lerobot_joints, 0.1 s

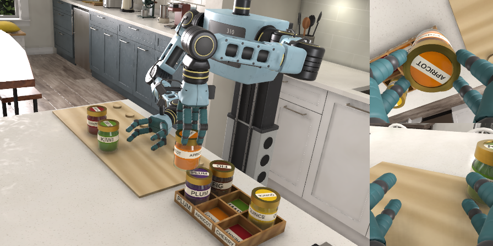R joints 28 16 -76 97 131 52 -6, 504 86 58, 91 37 -16, 38 -93 0, 79, tips 19 -48 131, 19 48 131, -19 48 131, -19 -48 131. L joints 96 55 -87 73 -89 98 -99, 548 377 204, 0 0 -100, -46 -89 0, 52, tips 19 35 131, 19 -34 131, -19 -33 131, -19 34 131. Torso joints 793. Base. Camera 1081 1021 576, -58 -72 -38, -80 59 9
{"right_j1.pos": 27.5, "right_j2.pos": 16.1, "right_j3.pos": -76.1, "right_j4.pos": 97.5, "right_j5.pos": 131.5, "right_j6.pos": 52.2, "right_j7.pos": -6.0, "right_grip.pos": 71, "right_thumb_x.pos": 18.7, "right_thumb_y.pos": -47.6, "right_thumb_z.pos": 130.8, "right_index_x.pos": 18.6, "right_index_y.pos": 47.6, "right_index_z.pos": 131.2, "right_middle_x.pos": -18.6, "right_middle_y.pos": 47.6, "right_middle_z.pos": 130.9, "right_ring_x.pos": -18.6, "right_ring_y.pos": -47.5, "right_ring_z.pos": 131.2, "left_j1.pos": 96.2, "left_j2.pos": 54.7, "left_j3.pos": -87.5, "left_j4.pos": 73.0, "left_j5.pos": -88.9, "left_j6.pos": 98.3, "left_j7.pos": -98.6, "left_grip.pos": 47, "left_thumb_x.pos": 19.3, "left_thumb_y.pos": 34.7, "left_thumb_z.pos": 130.8, "left_index_x.pos": 18.6, "left_index_y.pos": -34.0, "left_index_z.pos": 130.9, "left_middle_x.pos": -18.6, "left_middle_y.pos": -33.3, "left_middle_z.pos": 130.7, "left_ring_x.pos": -18.6, "left_ring_y.pos": 34.3, "left_ring_z.pos": 130.9, "t1.pos": 793.4, "forward.pos": 0.0, "left.pos": 0.0, "turn_left.pos": 0.0}

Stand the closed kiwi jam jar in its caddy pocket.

{"right_j1.pos": 25.0, "right_j2.pos": 21.0, "right_j3.pos": -73.6, "right_j4.pos": 101.3, "right_j5.pos": 129.2, "right_j6.pos": 57.9, "right_j7.pos": -3.7, "right_grip.pos": 71, "right_thumb_x.pos": 18.7, "right_thumb_y.pos": -48.4, "right_thumb_z.pos": 130.7, "right_index_x.pos": 18.6, "right_index_y.pos": 47.4, "right_index_z.pos": 131.2, "right_middle_x.pos": -18.6, "right_middle_y.pos": 47.9, "right_middle_z.pos": 130.9, "right_ring_x.pos": -18.6, "right_ring_y.pos": -48.4, "right_ring_z.pos": 131.1, "left_j1.pos": 96.5, "left_j2.pos": 61.3, "left_j3.pos": -87.5, "left_j4.pos": 71.0, "left_j5.pos": -89.7, "left_j6.pos": 98.7, "left_j7.pos": -89.6, "left_grip.pos": 34, "left_thumb_x.pos": 18.3, "left_thumb_y.pos": 27.2, "left_thumb_z.pos": 129.7, "left_index_x.pos": 20.6, "left_index_y.pos": -19.7, "left_index_z.pos": 128.7, "left_middle_x.pos": -16.6, "left_middle_y.pos": -20.4, "left_middle_z.pos": 127.9, "left_ring_x.pos": -16.6, "left_ring_y.pos": 21.8, "left_ring_z.pos": 128.9, "t1.pos": 793.1, "forward.pos": 0.0, "left.pos": 0.0, "turn_left.pos": 0.0}
